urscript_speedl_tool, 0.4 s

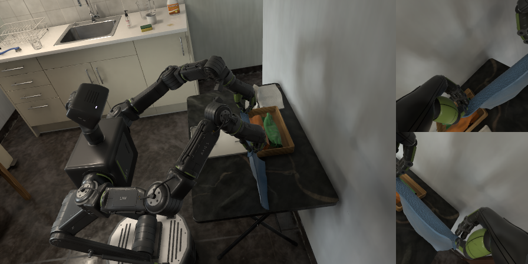R 86 705 674, 0 100 1, 99 0 17, 2, tips 16 39 123, 23 56 125, 6 56 125, -10 43 56, -22 42 51. L 88 705 891, 0 100 0, -99 0 11, 0, tips 16 -44 122, 24 -52 124, 7 -55 125, -10 -43 56, -22 -42 51. Base. Camera 1029, -10 66 74, 99 15 0

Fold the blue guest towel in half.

speedl(in_tool([0.002, -0.009, -0.018, 0.00, 0.00, 0.00]), a=5) # right
rq_move(255) # right
set_thumb([0.000, 0.000, 0.000]) # right
set_index([0.000, 0.000, 0.000]) # right
set_middle([0.000, 0.000, 0.000]) # right
set_ring([0.000, 0.000, 0.000]) # right
set_little([0.000, 0.000, 0.000]) # right
speedl(in_tool([0.001, 0.008, -0.019, 0.00, 0.00, 0.00]), a=5) # left
rq_move(255) # left
set_thumb([0.000, 0.000, 0.000]) # left
set_index([0.000, 0.000, 0.000]) # left
set_middle([0.000, 0.000, 0.000]) # left
set_ring([0.000, 0.000, 0.000]) # left
set_little([0.000, 0.000, 0.000]) # left
set_base([0.000, 0.000, 0.000])
